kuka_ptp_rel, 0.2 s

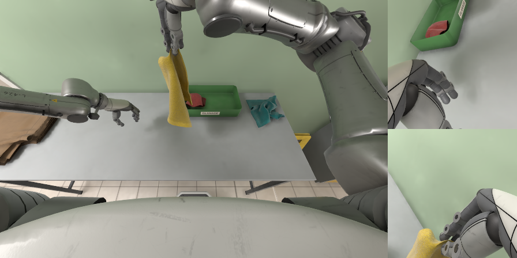R joints 87 35 -48 132 61 -99 76, 515 61 1242, 15 9 -99, 85 49 17, 0, tips 17 39 135, 27 54 136, 7 57 136, -11 51 132. L joints 91 86 -126 129 60 -20 24, 502 323 903, -9 10 -99, -63 76 14, 50, tips 13 -18 134, 25 -84 135, 7 -84 135, -12 -84 132. Torso joints 739. Base. Head 0 57. Camera 125 2 1424, 54 0 -84, 0 -100 0

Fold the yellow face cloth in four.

R: GRIP(0.0)
L: GRIP(49.3)
